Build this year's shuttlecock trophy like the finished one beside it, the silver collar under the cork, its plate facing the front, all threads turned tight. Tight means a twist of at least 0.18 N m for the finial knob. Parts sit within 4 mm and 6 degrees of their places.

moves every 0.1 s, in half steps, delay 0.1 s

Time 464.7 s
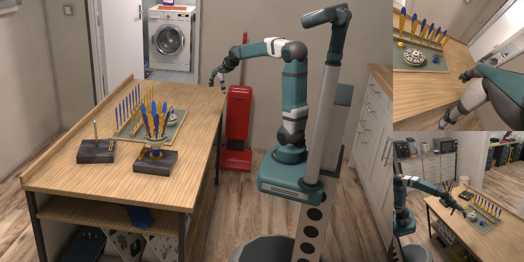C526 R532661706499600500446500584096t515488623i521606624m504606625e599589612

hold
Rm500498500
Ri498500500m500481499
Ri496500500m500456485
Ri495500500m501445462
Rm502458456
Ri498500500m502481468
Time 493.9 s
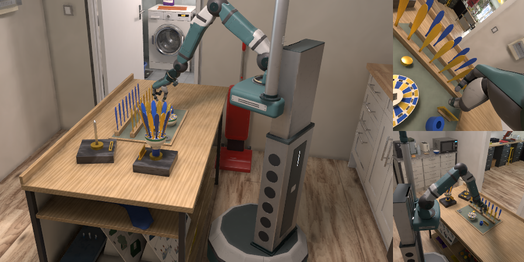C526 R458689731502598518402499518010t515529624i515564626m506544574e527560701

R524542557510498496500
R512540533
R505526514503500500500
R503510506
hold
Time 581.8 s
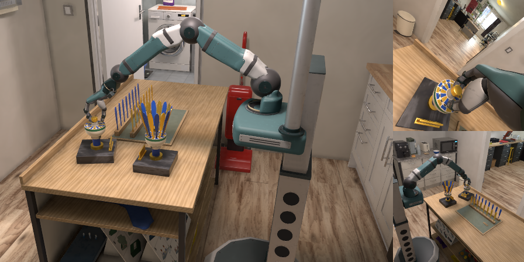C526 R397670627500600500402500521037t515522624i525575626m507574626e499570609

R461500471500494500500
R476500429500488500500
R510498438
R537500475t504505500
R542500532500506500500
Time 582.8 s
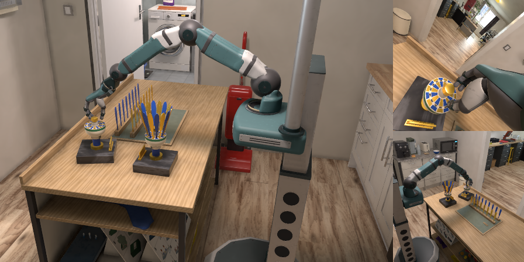C526 R394670631500600500403500523035t515522625i524572626m506572625e497574611

R510498438t502501500
R539498474t505505499
R542500532500506500500t501502500
R526500573500512500500
R489502563499510499500
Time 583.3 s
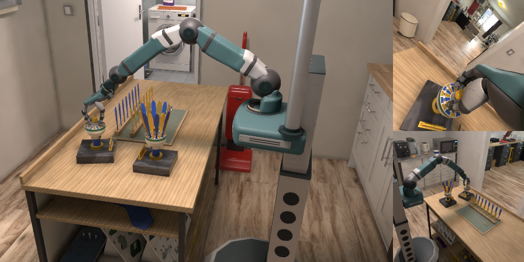C526 R397670623499600500402499519037t515522624i524572625m507576626e498570607

R464502532
R459500472500494500500
R477500430500488500500t500499500
R511498437501490501500
R537498472t506506499
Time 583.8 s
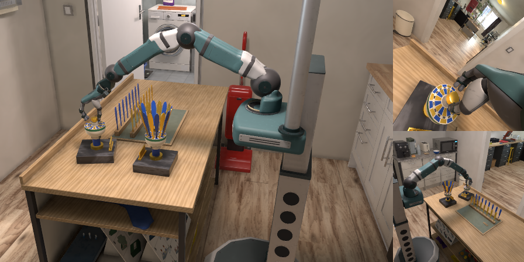C526 R391671625500600500402500519040t510517625i524572625m506572625e496575608

R542500532500506500500t502502499
R526500573499514499500t500501500
R490502565
R463500530
R459500472500494500500
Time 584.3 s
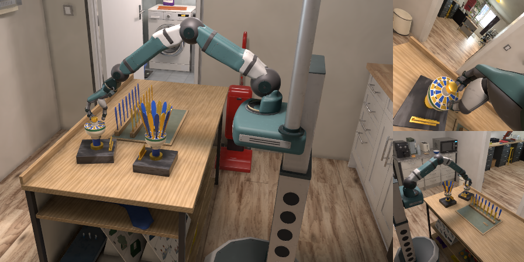C526 R396670630500600500403500523036t515522624i524573626m506572625e498571610

R474502430501488501500
R500500439501490501500
R516498473t507507500
R520500515500504500500t502502500
R513498537500506500500
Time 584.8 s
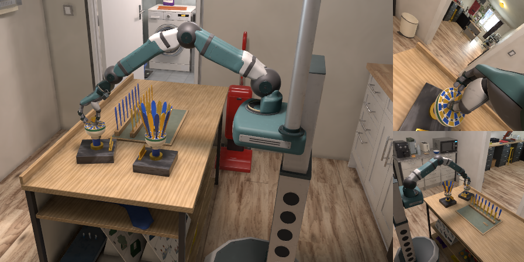C526 R392671621500600501401500517035t515521625i524572625m506572625e496573607

R507500527500506500500
R501500510
hold
R501500501500500500500
R501500501501498499500
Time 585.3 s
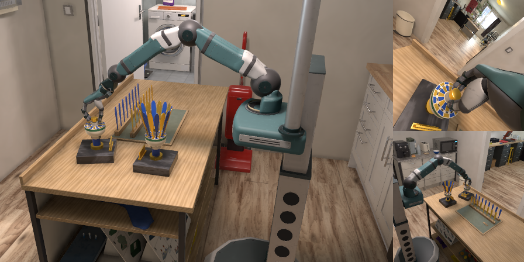C526 R394670626500600500402500520035t516522625i524572625m506572625e497572609

R499500499509488497500
R500500497516476499500
R501500496521472499500
R501500496521470499500
R499500496521472499500
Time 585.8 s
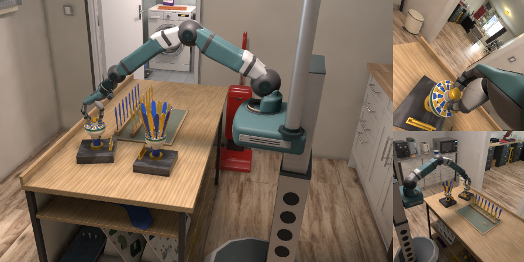C526 R394671626500599510400500506035t516522625i524572625m506572625e497572608

R500500494521472502500
R501500496523472503500
R504500496523472503500
R503500497523472506500
R503502497523474506500t500506500i500495500m500495500
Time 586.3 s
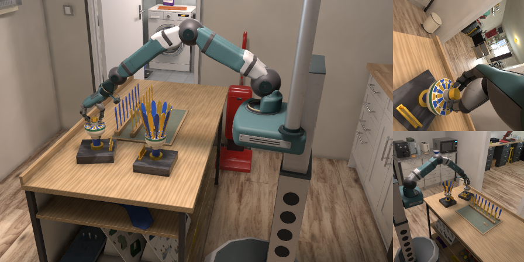C526 R394670626494595530402500480035t516522625i524572625m506572625e498571607

R504502496524474508500
R504502496522476509500t500506500i500495500m500495500
R501502499514486506500t500505500i500494500m500495500
R500500500503496500500t499505500i500494500m500495500
R499500501490510496500t499500500i500499500m500495500
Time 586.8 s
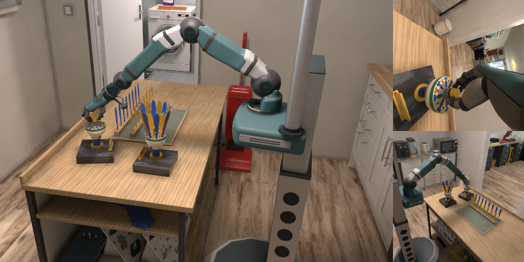C526 R395671625480587545408500460023t516528625i524566626m506566625e499569605

R497498503480520494500t500507498i499496499m500498499
R497498506476524492500t502518494i498491497m500494497
R497498506476526492500t503523492i498489496m500492496
R497498506477528494500t503521493
R497498506476528495500t504523492i498488496m499490496
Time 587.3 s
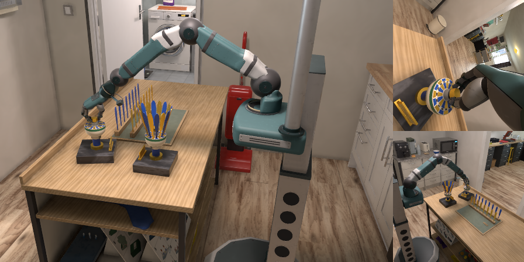C526 R394671625491594533403500476019t514530624i524564625m507564625e498570606

R497498506477528497500t505525491i498487496m499489496
R497498506479528498500t506528489i498486495m499489495
R499498504479528501500t507528489
R500498506479530501500
R500496506479530501500t509528489m500490496
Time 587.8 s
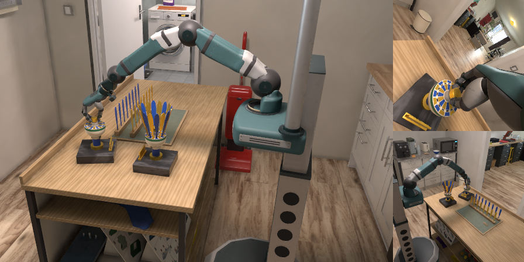C526 R394671626500599514400500501017t512531624i525563625m506562624e497572608

R500498506480530502500
R500498506480530505500
R500498506480530505500
R500498506480530505500
R501498504480530508500t511528489i496486495
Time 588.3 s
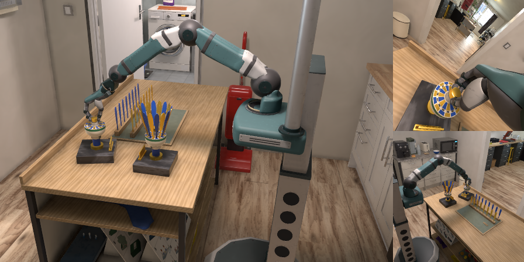C526 R394671626498600495404500528016t512531624i525563625m507562624e497572609

R501498504480530508500
R501498504481528510500
R501500504480528511500
R501500504480528514500t512528488
R503500503481528515500
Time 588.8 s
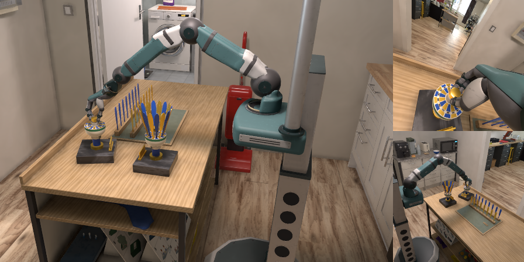C526 R395671626487597478415500552016t512531624i523563625m507562624e499570610

R503500503480526517500
R503502503480526517500
R503500503480524517500t513528489
R500500503488516511500
R499500501
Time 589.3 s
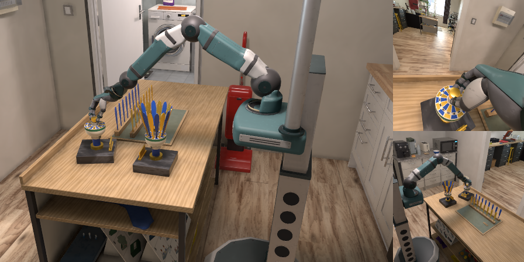C526 R395671626467589467429500571016t512532624i523564625m507562624e500568610

R497500500499502501500
Rt514528488i498484494
hold
R500500500500500500500
hold
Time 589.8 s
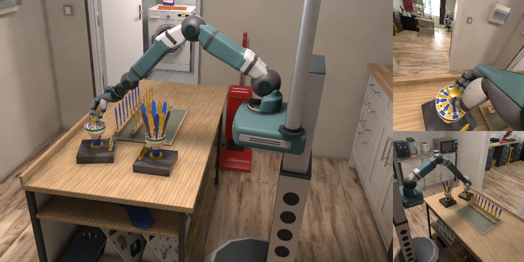C526 R395671627465587466431501572017t513531624i523564625m507562624e500568610

hold
hold
R496498499509490495500t512524491i498486495m499492497
R493496498516480488500t506510497i499494498m499497499
R492496497519476485500t500499500i500501500m500501500
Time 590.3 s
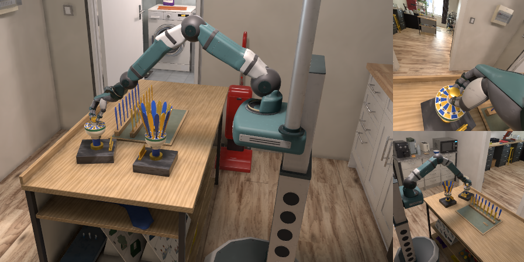C526 R395671627470590468427500569017t514531624i524564625m506562624e500568610

R492496497520474486500t499498500i500503500m501503500
R493498496520472486500t500497500i500505500m501505500
R496500496520472486500t502493500i500508500m500510501
R497500497520472489500t503492500i500505500m500508501
R499500496520472489500t502494500m500504501
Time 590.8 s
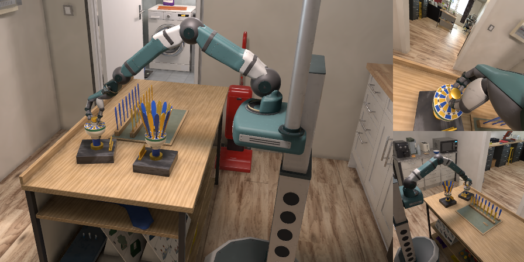C526 R394670626488597480413500549031t514524624i524570625m507569624e499570610

R499500496520472492500t501499500m500501501
R497498494520470492500
R499498496520470492500
R499500496520472495500
R499500496520472498500
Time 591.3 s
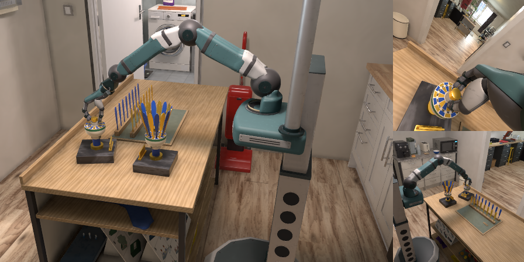C526 R394670626499600497403500524035t515522624i524572625m507572625e497572609

R500500497520470498500
R500500497520470498500
R500500497521472499500
R500500494520472500500
R503500494521472502500
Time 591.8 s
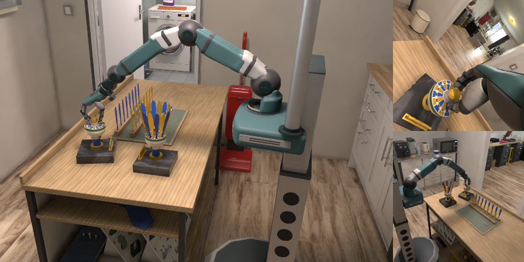C526 R394670626499599516400500498035t515522624i524572625m507572625e497572608

R503500494523472503500
R501500496523472503500
R501502496523474506500
R503502497523474506500t500505500i500495500m500495500
R506502497524474508500
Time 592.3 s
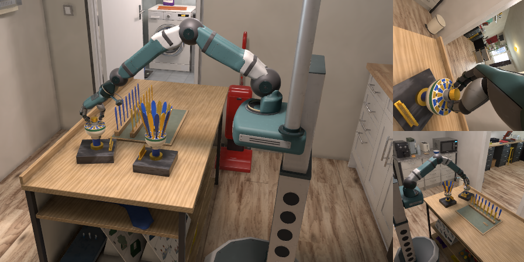C526 R394671625489593535404499473035t515522624i524571625m507572625e498570606

R503502497521476507500i500495500m500495500
R501502499514486506500t500504500i500495500m500495500
R500500500503496500500t500504500i500495500m500495500
R499498501490510496500i500499500m500495500
R499498504479522493500t500504499i500497499m499498499
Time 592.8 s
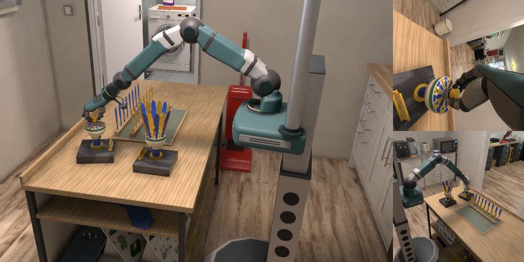C526 R394671625481588544408500461022t515528624i524565626m507564626e499569605

R499498504473528492500t501515496i499492498m499493497
R499498504473530492500t503524492i498487496m499489495
R497498506475530494500t503518494i498490497m500492496
R497498506476530495500t504520493i498488496m500490496
R499496504476530498500
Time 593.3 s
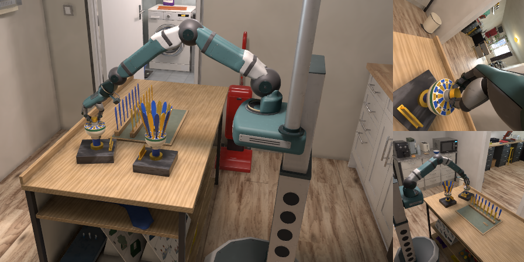C526 R394671626496597525401500486018t513530624i524563625m506562624e497571607

R499496504477530500500t506523492i498487496m499490496
R500496506477532500500t508526491i498487496m499488496
R500496506476532501500t509527489i498487495m499488495
R500498506477532502500t510527490
R501498507477532505500t512527490
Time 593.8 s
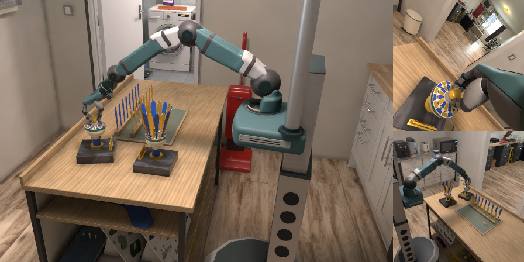C526 R394671626501600504401500514016t509531623i525561625m507562625e497572608

R501498507477532505500
R503498506479532507500t514527490i497488496m499487495
R503498506477532508500
R504500507479532510500t516527489
R506500506477532511500
